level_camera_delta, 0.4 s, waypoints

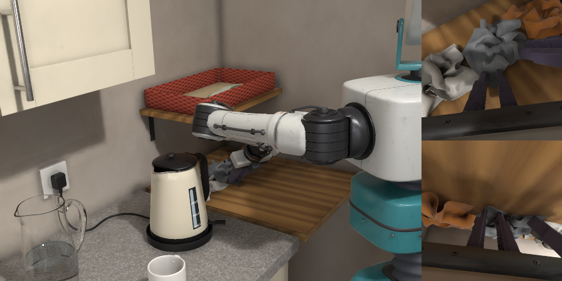R 105 653 1590, -65 69 32, -44 0 -90, 19. L 54 653 1501, -32 74 59, 88 0 48, 21. Base. Camera 672, -1 33 95, 100 4 0

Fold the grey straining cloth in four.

R500503500499500499497 L500503500499500500498 B500500500
